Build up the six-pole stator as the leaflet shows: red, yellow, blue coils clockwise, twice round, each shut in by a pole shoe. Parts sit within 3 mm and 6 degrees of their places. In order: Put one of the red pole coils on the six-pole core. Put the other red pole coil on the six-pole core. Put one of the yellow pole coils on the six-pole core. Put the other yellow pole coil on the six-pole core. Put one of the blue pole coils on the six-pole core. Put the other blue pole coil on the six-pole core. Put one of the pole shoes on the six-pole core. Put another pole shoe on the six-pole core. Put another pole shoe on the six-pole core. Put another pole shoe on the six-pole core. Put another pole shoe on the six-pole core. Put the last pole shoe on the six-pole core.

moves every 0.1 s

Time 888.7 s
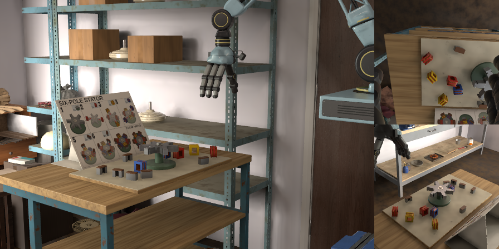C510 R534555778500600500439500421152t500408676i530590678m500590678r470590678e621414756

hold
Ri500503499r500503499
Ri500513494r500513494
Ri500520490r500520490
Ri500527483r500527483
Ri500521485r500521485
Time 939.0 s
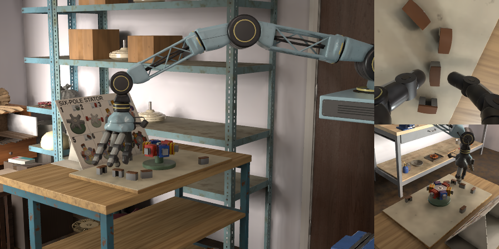C510 R440612714498600497460496408032t500472676i530624657m500527678r470623659e547499725

R501522502t500505500m500494500
R500517501t500509500m500491500
R500508500t500505500m500495500
R500502500t500505500m500495500
Rt500501500m500498500
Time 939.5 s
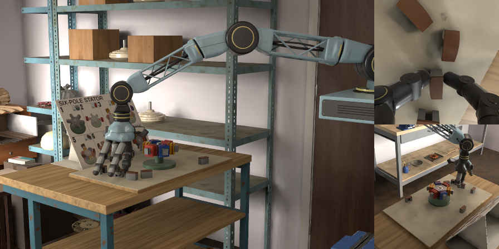C510 R440620715499600497461496408018t500479676i530625657m500519678r470622659e546504725

Rt500508497i500497503m500486495r500500499
Rt500517493i500493506m500473488r500497502
Rt500522490i500493506m500468483r500494505
R500497500t500519492i500492506m500472486r500494505
R501490501i500492506r500495503
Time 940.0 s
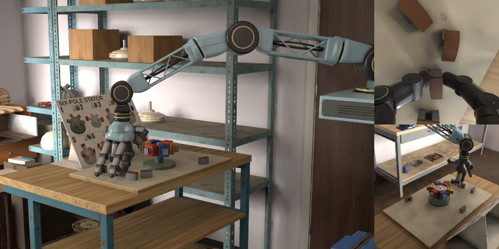C510 R440619715499600497461496408012t500481675i530617663m500516677r470614666e546504725

R501484506500503500500t500518493i500492506m500473487r500496503
R504488519500512500500t500517493i500492505m500474488r500496503
R506498530500518500500i500492505r500494503
R505506527500516500500i500493504m500475488r500498501
R504510517500510500500t500516494i500493504r500499501
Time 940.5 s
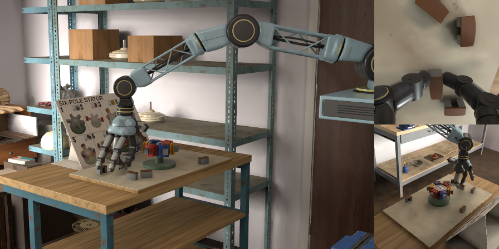C510 R441616724498600497444496417012t500481675i530606671m500516678r470606671e548498730

R502509508500505500500m500475489r500495503
R501507503i500495502r500496502
Rm500476489r500499500
Ri500497501r500499500
Rt500515494i500496501m500477489r500496502
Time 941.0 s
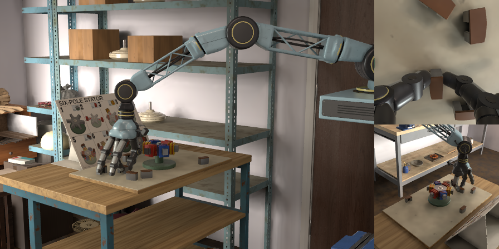C510 R442620727498600497439496421012t500481675i530598675m500516678r470603673e547499730

Ri500497501m500477490r500495502
R500500500t500510496i500499500m500484493r500497501
Rt500503499i500502500m500495498r500502499
Rt500499500i500502499m500501500r500504498
hold
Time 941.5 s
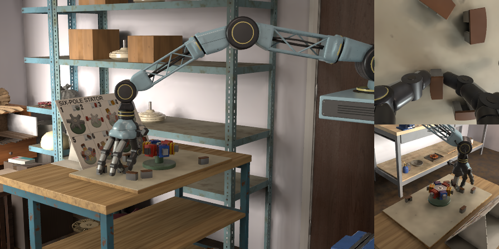C510 R442620727498600497439496421015t500480675i530596676m500518678r470601674e547499730

R501496500
R500485500500501500500i500501500
R500471500500505500500t500498500m500502500
R500458501500517500500t500497500
R499455502500530500500t500498500i500505498r500504498
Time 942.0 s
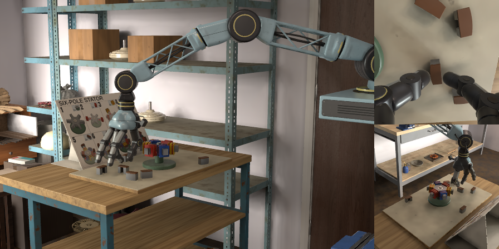C510 R442608727497600498430496429019t500478676i530597675m500520678r470602673e549491729

R498470502499538500500t500495500i500516491m500505500r500513492
R497489502499541500500t500492500i500516490m500508500r500516489
R497499502500542500500t500489500i500515490m500510500r500515489
R498499502500543501500t500488500i500513490m500511500r500510492
R499503501500543501500t500491500m500509500r500506495
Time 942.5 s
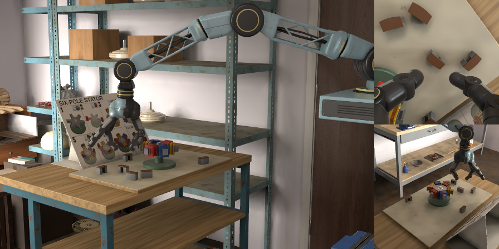C510 R440600728495600500401495490037t500469676i530617664m500529678r470620661e551487723

R498509502500542501500i500506495r500503497
R497518501500537501500r500502498
R498525501500529500500
R499522501500518500500
R500511501
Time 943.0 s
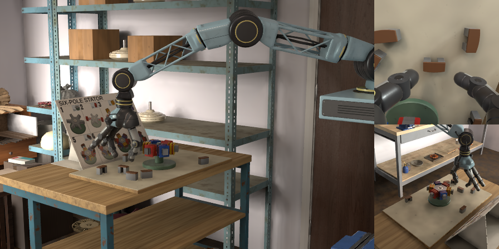C510 R439610729496600503418495556052t500462676i530625657m500536678r470624657e549495718

hold
hold
R500500500
R500505499500499500500
R502513497500497500500
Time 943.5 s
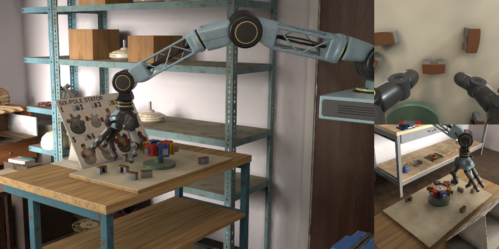C510 R439611728495600503418494556052t500462676i530625657m500536678r470624657e548496718

R502519497500496500500t500503500m500496500
R501520499t500507500m500492500
R500515501t500510500m500495500
R501507501t500505500m500494500
Rt500505500m500495500
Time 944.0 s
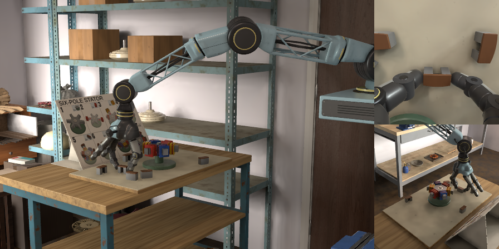C510 R440620728495600503416494553038t500469676i530625657m500530678r470624657e547501718

Rt500503499m500493498r500499501
Rt500511497i500496503m500482494r500495504
Rt500519493i500492506m500471488r500493506
R500499500i500493506r500492506
R500492500t500520493i500492506m500472489r500492506e502496494
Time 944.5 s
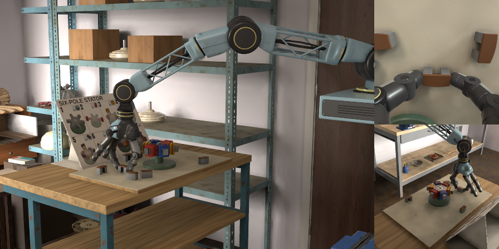C510 R440619728495600503416494553034t500470675i530618662m500527677r470618662e547500718

R502480502i500492506m500471489r500492506e504485495
R508467507i500492506r500492505e508469500
R517459517500501500500i500492505r500492505e512455504
R524456524i500493504r500492505e517448506
R528457526500501500500i500496502r500492505e519448508
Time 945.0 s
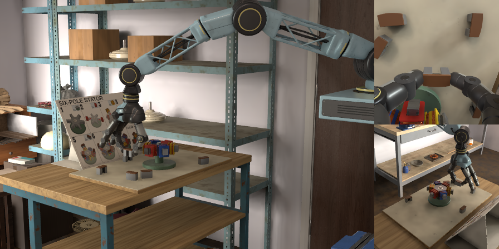C510 R446602734494600503416494554034t500470675i530605671m500527677r470605671e553482718

R531464529500502499500i500495503r500492504e520453511
R536474534500502499500i500494503r500493504
R539486537500502499500i500495502r500494503
R541495539500503499500
R541501539501503499500i500496501
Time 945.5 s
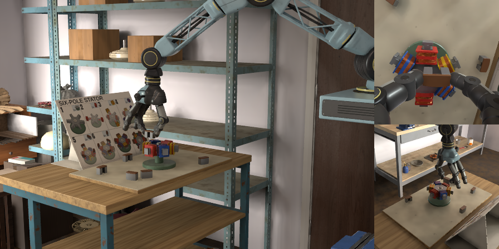C510 R463591750494600503418493557034t500470675i530599675m500527677r470596676e564459726

R541504539501502499500
R537505534500502499500
R529505528
R518504517500501499500
R508502506
